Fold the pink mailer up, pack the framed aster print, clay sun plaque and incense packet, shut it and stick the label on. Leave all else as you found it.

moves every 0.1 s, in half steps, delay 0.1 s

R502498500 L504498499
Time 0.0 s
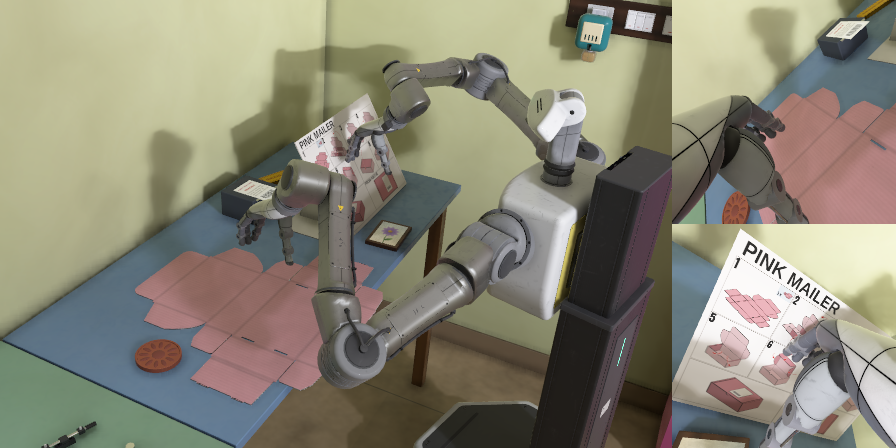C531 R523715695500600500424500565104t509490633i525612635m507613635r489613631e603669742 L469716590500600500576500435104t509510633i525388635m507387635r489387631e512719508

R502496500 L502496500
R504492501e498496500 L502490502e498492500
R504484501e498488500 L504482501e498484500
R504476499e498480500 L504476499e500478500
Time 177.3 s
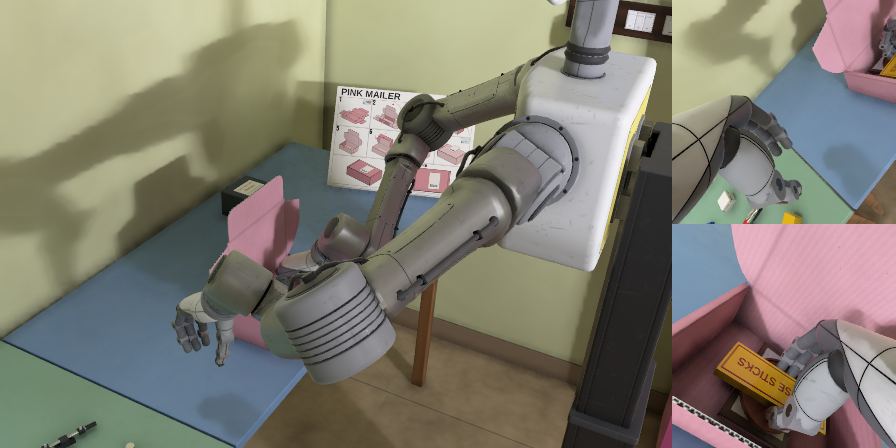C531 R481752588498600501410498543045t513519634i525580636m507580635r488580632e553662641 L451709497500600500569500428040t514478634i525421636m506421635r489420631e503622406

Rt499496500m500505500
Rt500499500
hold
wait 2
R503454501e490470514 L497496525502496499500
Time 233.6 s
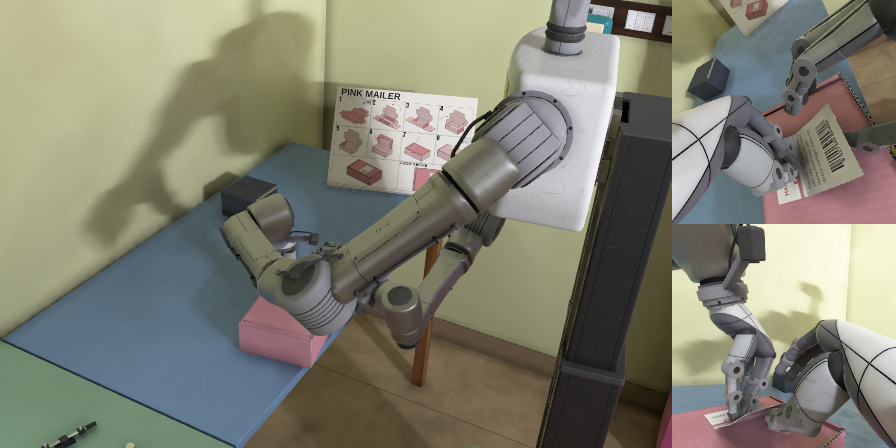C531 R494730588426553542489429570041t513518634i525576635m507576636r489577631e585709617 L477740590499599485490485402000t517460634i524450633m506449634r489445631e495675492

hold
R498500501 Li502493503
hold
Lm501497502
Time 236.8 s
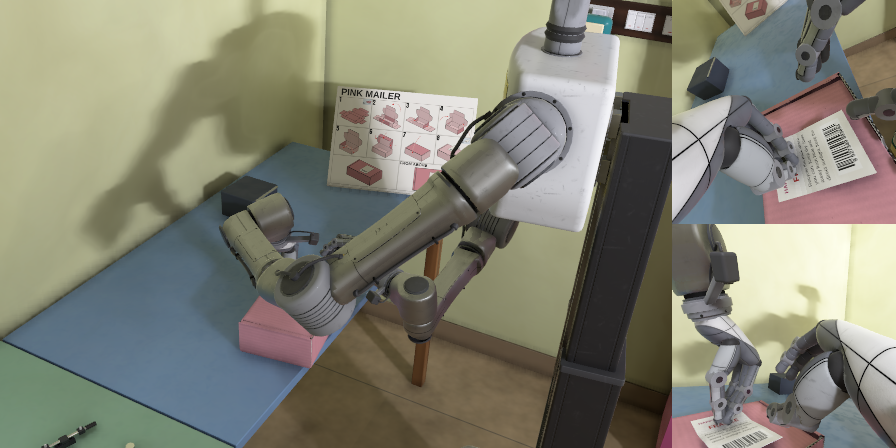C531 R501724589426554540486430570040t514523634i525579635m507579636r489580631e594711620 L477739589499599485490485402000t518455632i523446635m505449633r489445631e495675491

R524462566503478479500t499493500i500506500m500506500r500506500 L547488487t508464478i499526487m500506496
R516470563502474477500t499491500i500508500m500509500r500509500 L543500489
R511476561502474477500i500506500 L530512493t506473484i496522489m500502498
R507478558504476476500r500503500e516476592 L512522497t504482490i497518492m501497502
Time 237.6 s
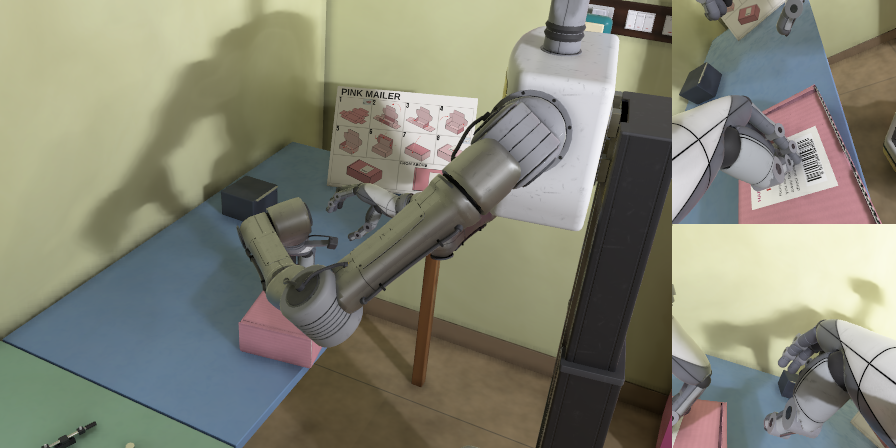C531 R507711615440578519441441555061t512512634i525589635m507590636r489590631e607704658 L486740586499599485490485402000t519449630i528448634m506453632r489444631e498677487

R504480562502476475500e503444598 L497526497t499506501i500495502
R503478565503476474500 Lt499505501i501494502m500494503
R504478566503476474500 L496512495t500503500i502492503
R506476566502474475500 L496490495
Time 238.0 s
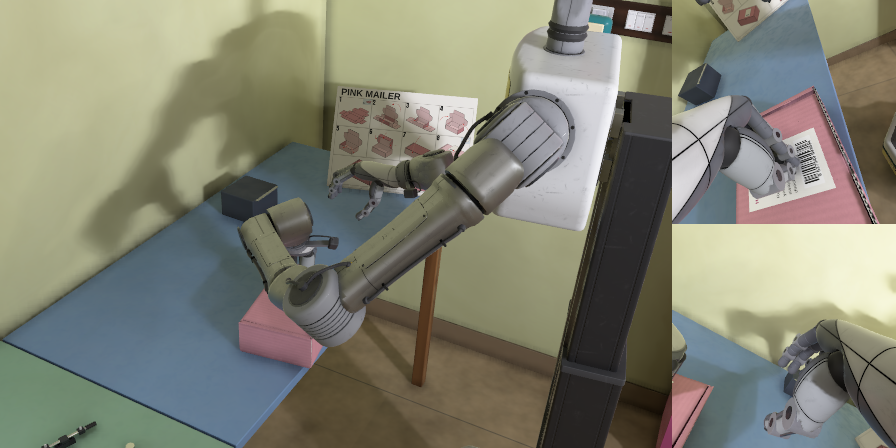C531 R509707628453588510421453540061t512512634i525589635m507590636r489590631e609692679 L487740586499599485490485402000t518457631i525451634m506448634r489444631e498677487

R508476565502474475500e504398595 L507476492t500503500
R510474564502476475500e503386591 L530476488t501493498i500500499m500502499
R512474563502476475500e507380581 L543488484t505476490i497512494m500507496
R513474560503476474500e507376572 L542502487t498512503i500497501m500499501
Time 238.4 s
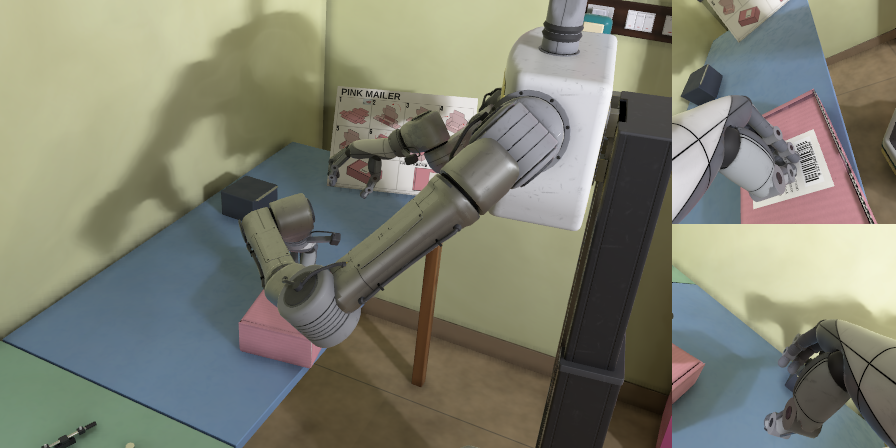C531 R511703643470595504407470523061t512512634i525589635m507590636r489590631e610671699 L489737585499599484490484402000t518458630i526446636m506447635r489444631e498676484

R508480547502482481500e503400549 L529514491t498512503i500494502m500497501
R502490523500492491500e501450522 L511524495t498509503
L501526497i500497501
L500526496i499500500
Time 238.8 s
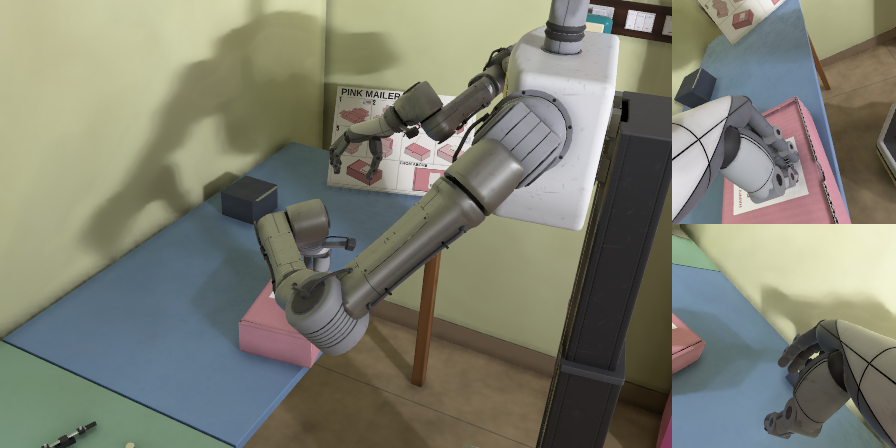C531 R513699652483598502402483510061t512512634i525589635m507590636r489590631e612651709 L495740583498599484490484402005t516465633i526443637m506446635r489444631e501678482

L498530492t500498500i500498500
Li501497501
L494528487t500498501i501496501
Lt500498501
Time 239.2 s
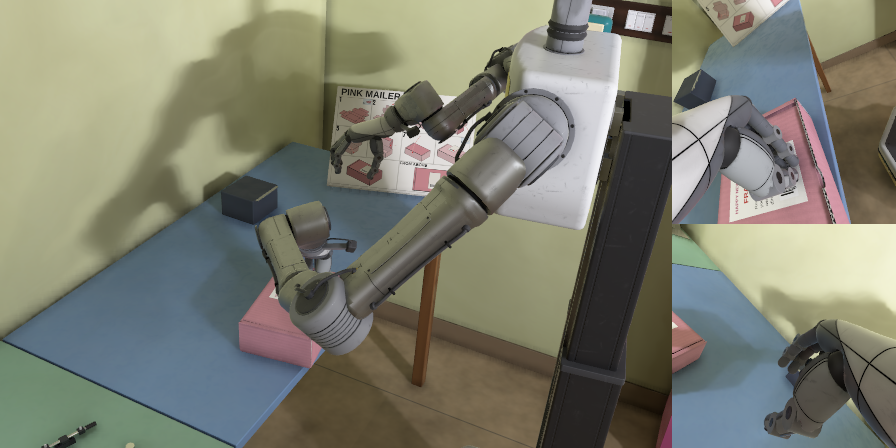C531 R513700653483598502402482510061t512512634i525589635m507590636r489590631e612651709 L496740585499599486490486402000t516464633i525449634m506447634r489444631e501679483

Lt500497500
Lt501495500
Lt501495500i500496501
hold
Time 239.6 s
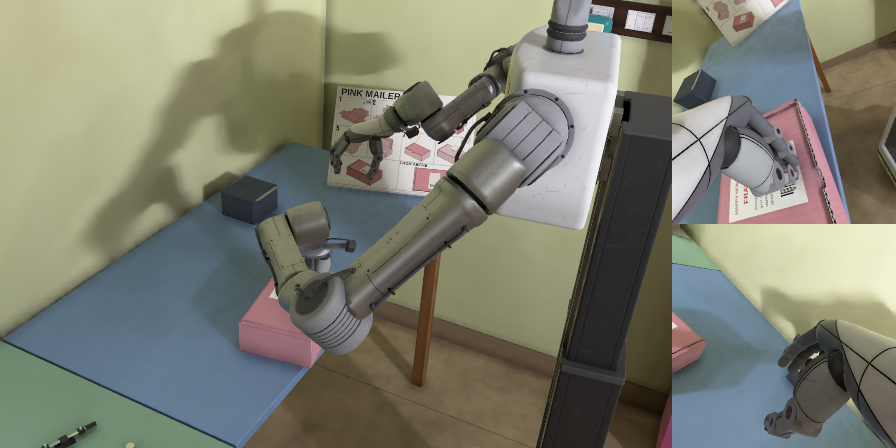C531 R513700653483598502402483510061t512512634i525589635m507590636r489590631e611651709 L496740585499599486490486401000t517461634i525449634m506447634r489444631e501679483

Lt501495500i500497501
Lt500496499i500498501
Lt501495499i500499501m500499501
R497498495 Lt501494498m500500501
Li500499500
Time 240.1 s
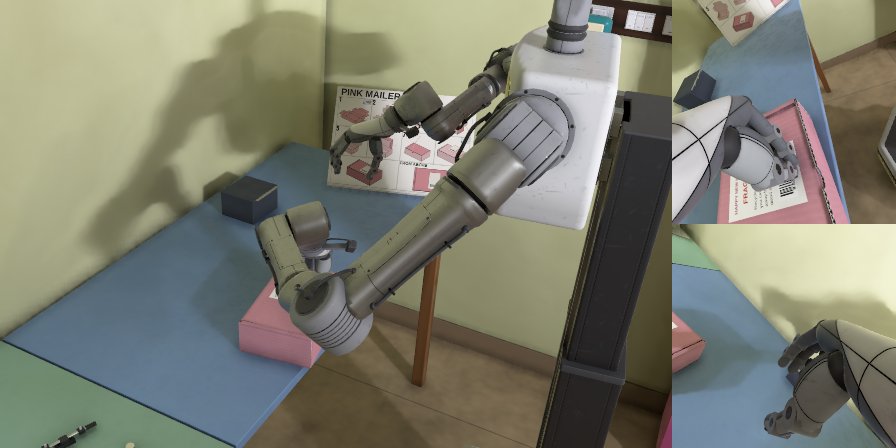C531 R513700652483598502402483510061t512512634i525589635m507590636r489590631e611651709 L496740585499599486490486401000t517459635i524449634m506447634r489444631e501679483

R496498495 Li500499500
Lt501495498
Li500499501
R498496501 L493524485
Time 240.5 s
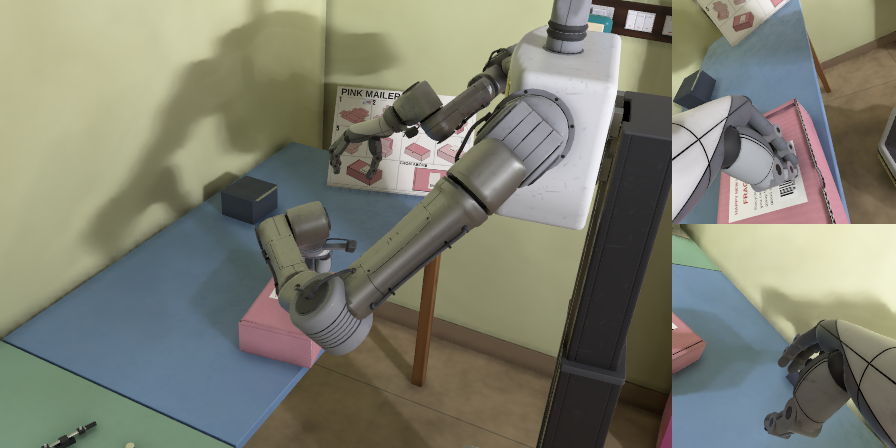C531 R513699652483598502402483510061t512512634i525589635m507590636r489590631e611652709 L496740585499599486490486401000t517458635i524448634m506448634r489444631e501679483

R484482532497510497500 L493506485e494494496
R468468570493520494500 L491486486t501496499e487484495
R461458591492526493500 L481478498498502501500t501496499
R464454594492528493500 L467476509
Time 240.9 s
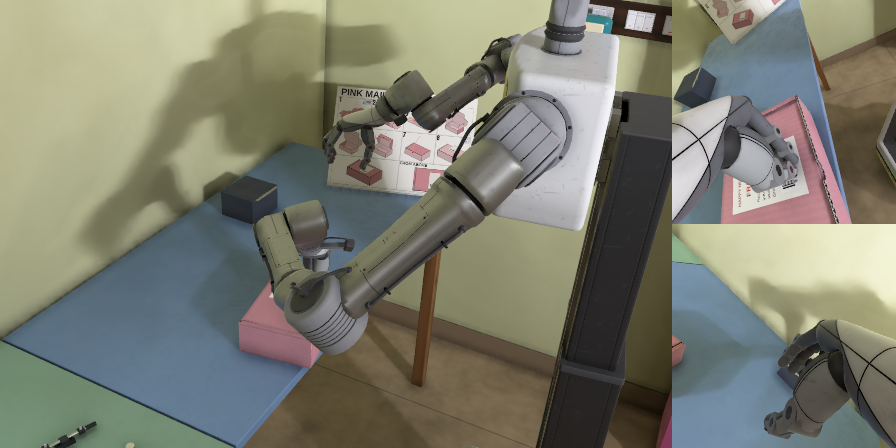C531 R508695662486599500403486520061t512512634i525589635m507590636r489590631e610646711 L494739583499599485490485402000t517458634i525446635m506447635r489444631e500677482

R468454594492528493500 L458486515
R468454594493526494500 L455492517
R469456594493528494500 L450496516
R474458596492530493500 L449498515
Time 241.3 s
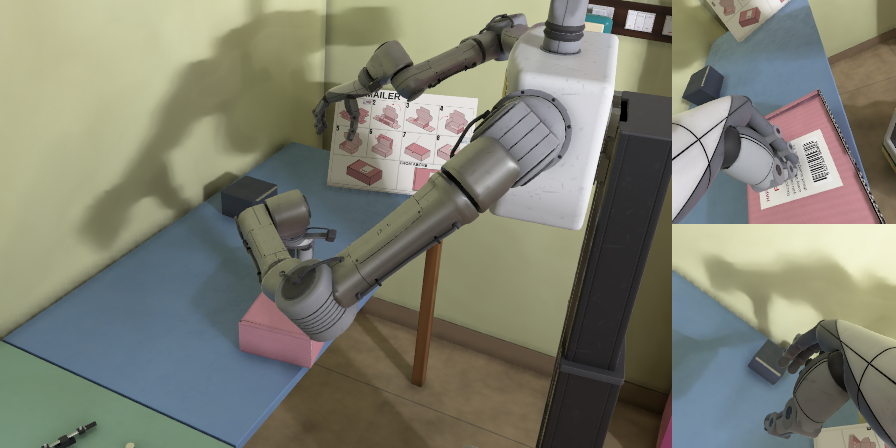C531 R500686683491599495409494540061t512512634i525589635m507590636r489590631e609633715 L484736587499599484489484402000t517457634i525446635m506447635r489444631e496674487

R492462596490532493500e496454506 L455500512
R513468591490532493500 L465504510
R536474587491532491500 L480512505t500496499i500502499
R552478584491534491500 L494520501
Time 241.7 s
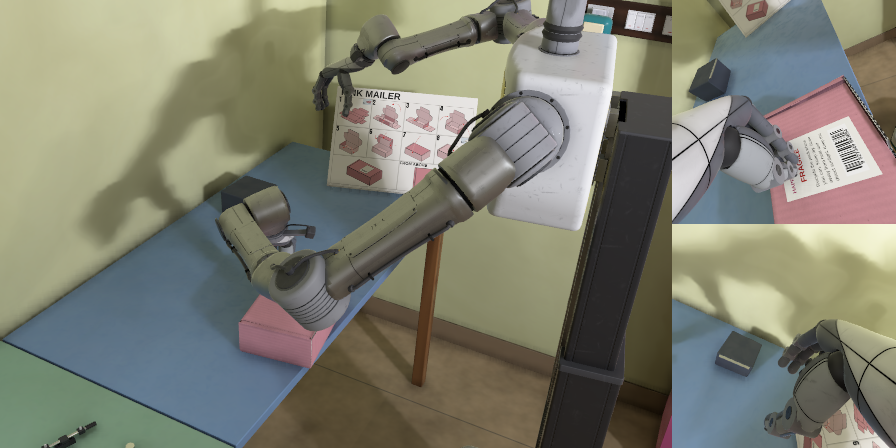C531 R500679704495599489421503561061t512512634i525589635m507590636r489590631e610623716 L475737590499599484489484402000t517457634i525446635m506447635r489444631e494673492

R560482582491534491500 L501526497t500496499
R562484581491532491500 L501524497t500496499
R561486580490532492500 L500522496
R559488581489534490500 Li500498501
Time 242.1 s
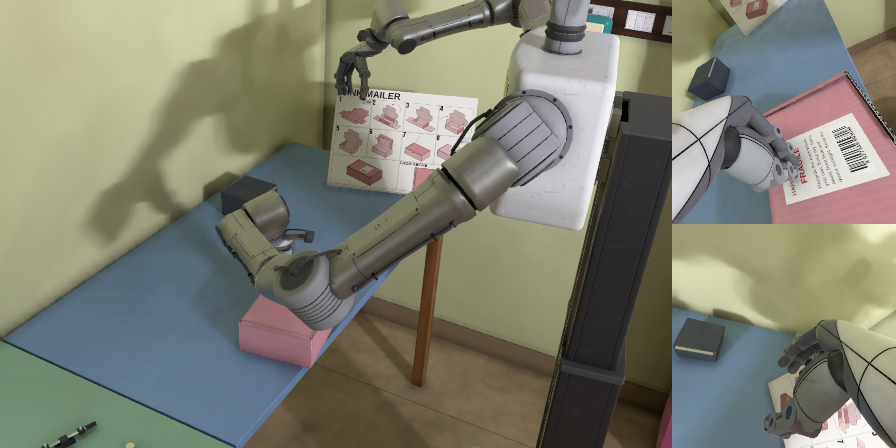C531 R513675723498598481439514578061t512512634i525589635m507590636r489590631e618612716 L475740591498599485489485402000t517459635i524450634m506449634r489444631e495675493

R558486581490534489500 Lt502489496i499500500m500499500
R558484581490532489500 L499516489t503472488i497509496m500504498
R560488582490532489500 L499486487t506457477i496517490m500508495
R562490586491532491500 L497450484t506456475i496519489m499509495
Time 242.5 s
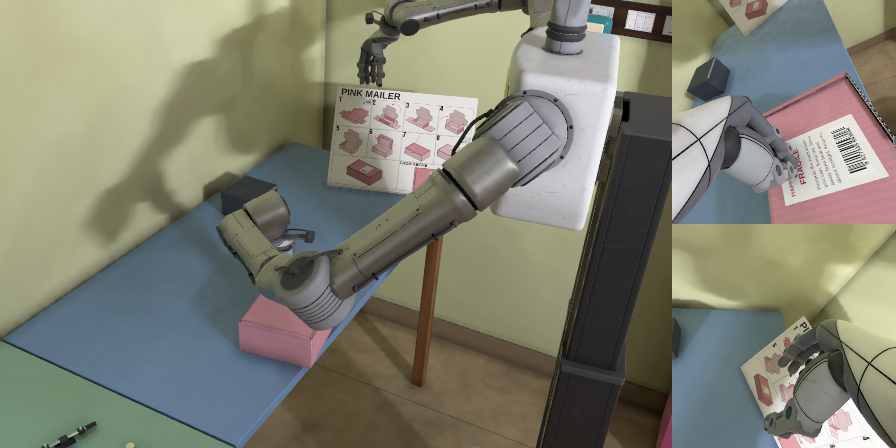C531 R526673741499596473462525589061t512512634i525589635m507590636r489590631e623604714 L475740591499599484489484402000t517457634i523448634m506449633r489444631e495675494

R561494589491530491500 L496432467500496500500t502475489i499508497m499495501r499488503
R563498588494528492500 L496438440500494500500t495518504i502474505m502467506r499464505
R561506589494524492500 L499454421500492500500t491551503i501449501m500442505r500451501
R557510590495522494500e474528510 L495466414500492500500t491555501i501451498m501449500r501463498
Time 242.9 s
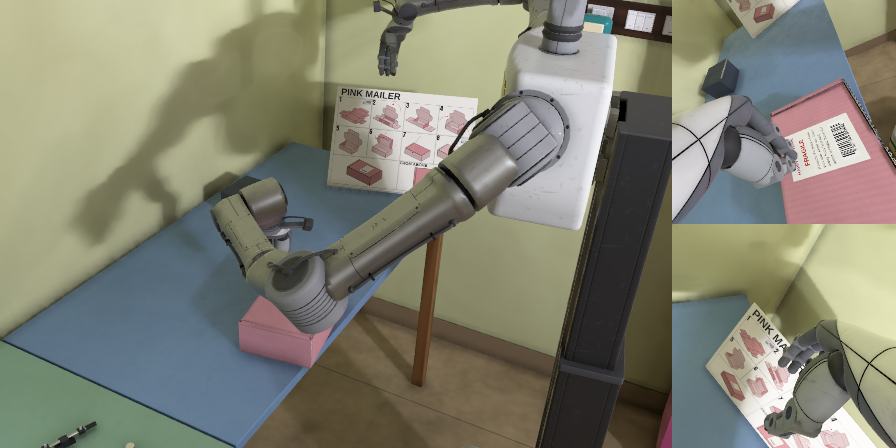C531 R539672761498594466484533593061t512512634i525589635m507590636r489590631e625601714 L473728582498599484492484402012t517458635i525431639m506429638r488420636e493670485

R554514592495522494500e468532508 L493470413499492498500t494540496i499468495m500472497
R553516595497520493500 L493472413499492498500m501488497r500489497
R551518595497520493500 L493474413499490498500
R550516589497520493500 L493472413499490498500e519460432
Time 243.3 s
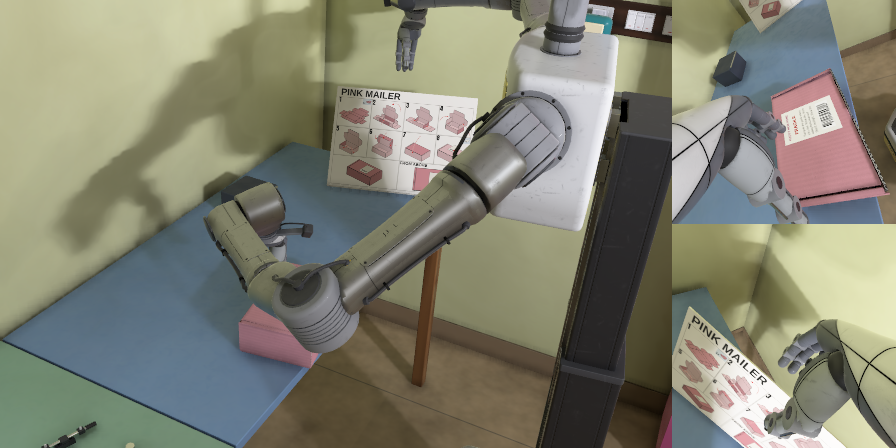C531 R550675782497592461500539592061t512512634i525589635m507590636r489590631e619607715 L472721563499599485499485401104t509509633i525389635m507388636r489389632e496664468

R533512553499512494500 L495472412497492499500e522458433
R514504516 L492470411498492501500
L494472410499492498500
R502496495502500499500 L495474414499492498500
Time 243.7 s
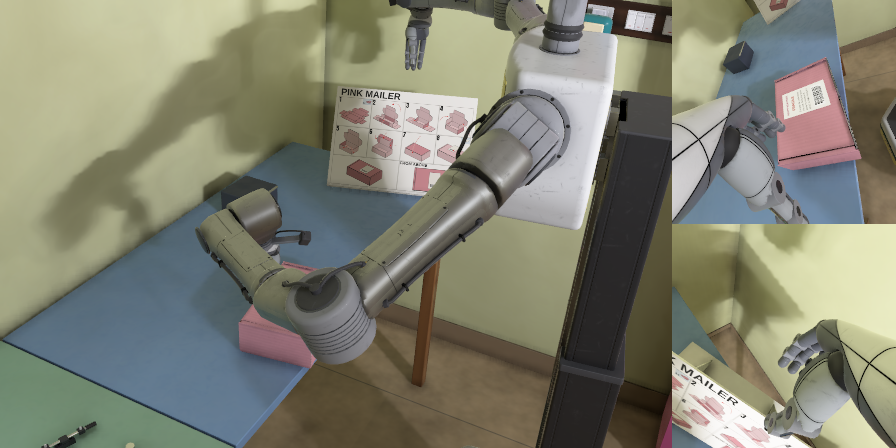C531 R556678792496591459508541591061t512512634i525589635m507590636r489590631e610614716 L470715545500599484505484401104t509510633i525388635m507387635r489387631e502655451

L497484446499494498500
R499500498 L498494481
hold
hold
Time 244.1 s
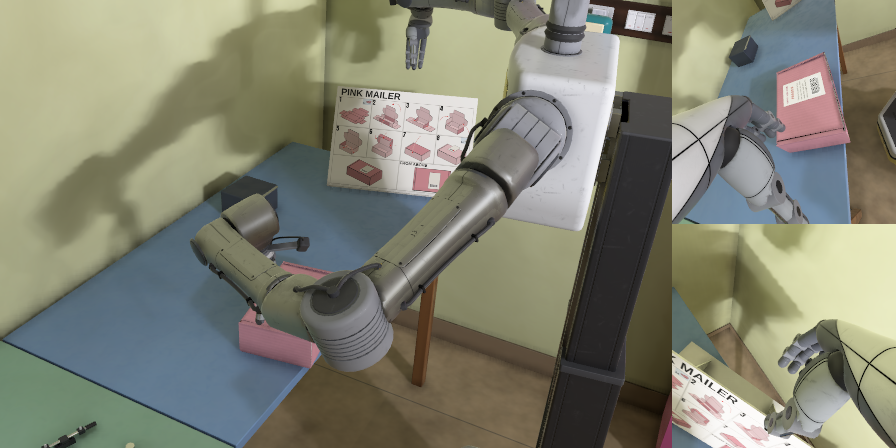C531 R556678791496591460509541591061t512512634i525589635m507590636r489590631e610615716 L470712535502599484509484402104t509510633i525388635m507387635r489387631e507650443

hold
hold
R504494494 L504500494
R506492493 L503500492
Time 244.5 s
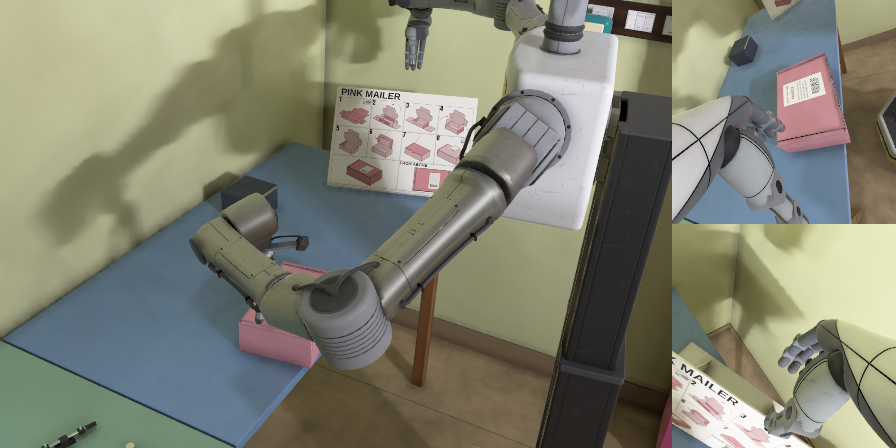C531 R556678792496591460509540591061t512512634i525589635m507590636r489590631e610614716 L470712535502599484509484402104t509510633i525388635m507387635r489387631e507650443

R506494495
hold
hold
hold
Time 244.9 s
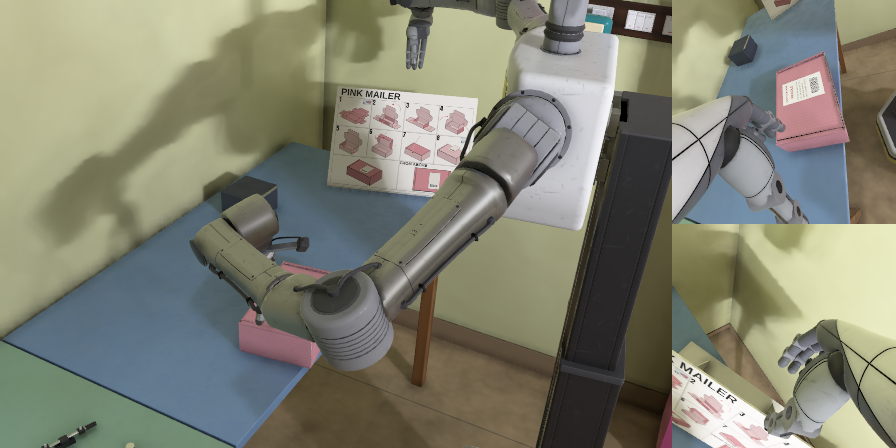C531 R556677791496591460509540591061t512512634i525589635m507590636r489590631e611614716 L470712535502599484509484402104t509510633i525388635m507387635r489387631e507650443

R502500495t500501500m500499500
R502514486500504500500t501505500i500496500m500496500r500496500
R502528477500506500500i500495500m500495500r500495500
R503536472501506502500t501505500i500495500m500494500r500495500
R503538472500506500500t501505500i500494500m500493500r500494500
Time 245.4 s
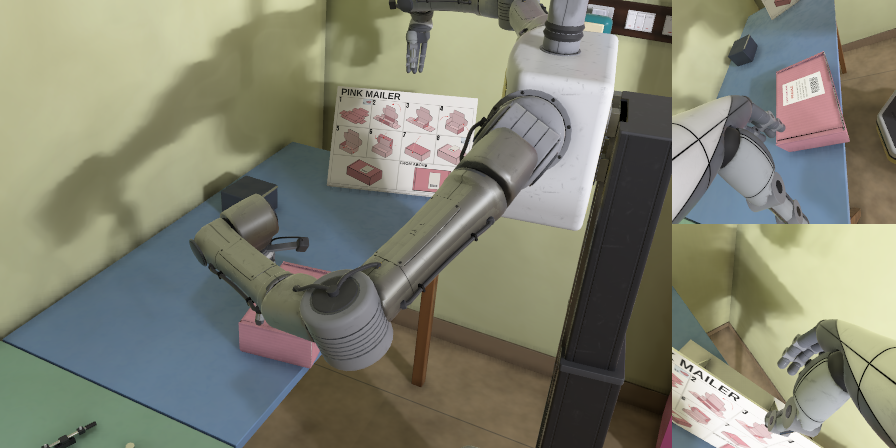C531 R556681789496591460511540591054t513516634i525586635m507586636r489587631e613614716 L470712535502599484509484402104t509510633i525388635m507387635r489387631e507650443

R502536475500506500500t501507500i500492500m500492500r500492500
R502536475500506500500t501509500i500490500m500491500r500490500
R500534476t502510500i500490500r500490500
R499532478t501505500i500495500m500494500r500495500
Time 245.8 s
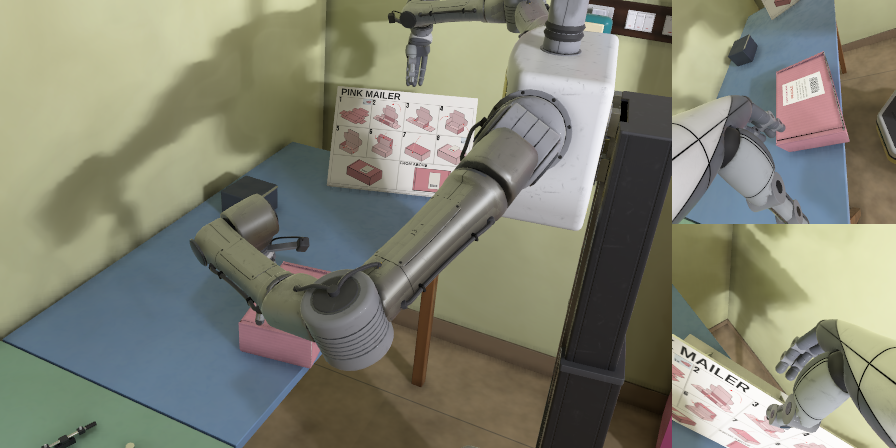C531 R556690784494592460515540590037t514524634i525577635m507577636r489577632e617615716 L470712535502599484509484402104t509510633i525388635m507387635r489387631e507650443

R500526480t501504500i500496500m500495500r500496500
R501524482t500500499i500499500m500499500
R499522483t501508498i500494499m500498499
R500520485t500501500i500499500
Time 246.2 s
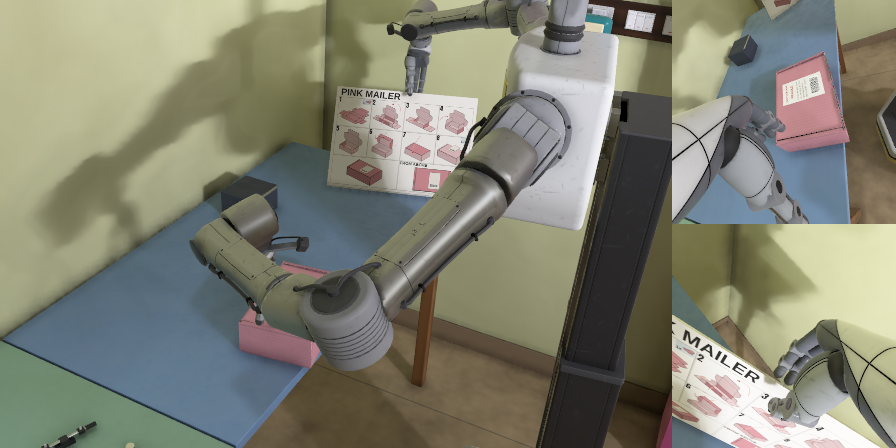C531 R556696780494592460515540590024t515530634i525570636m506570636r489570632e619617716 L470712535502599484509484402104t509510633i525388635m507387635r489387631e507650443

R499510489t500501500i500499499
R501502493t500507498i499495498m500496499
Rt500499500i500501500m500500501
Rt500501500i500501500m500501500r500497500
